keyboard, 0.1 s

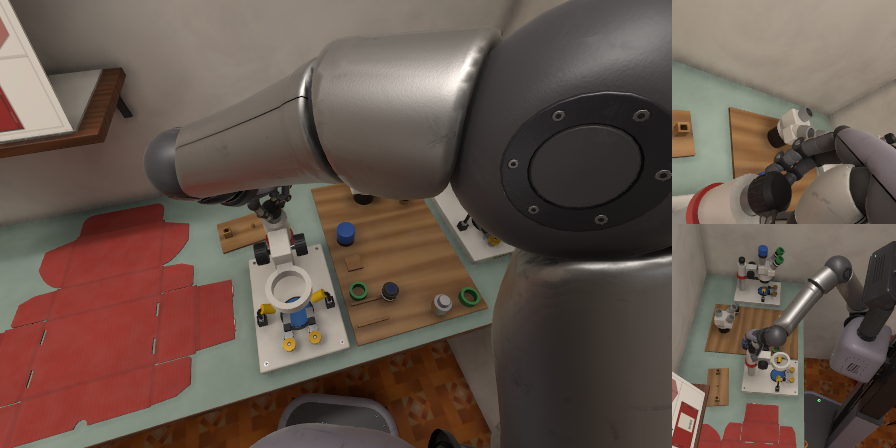R -108 366 300, 0 100 1, 52 0 86, 20, tips 5 23 103, 21 56 105, 5 57 105, -8 34 48. Base. Camera 589, 0 81 59, 100 0 0

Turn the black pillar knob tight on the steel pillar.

> q6 x14 thumb -7 -9 4 index 1 5 2 middle 0 4 1
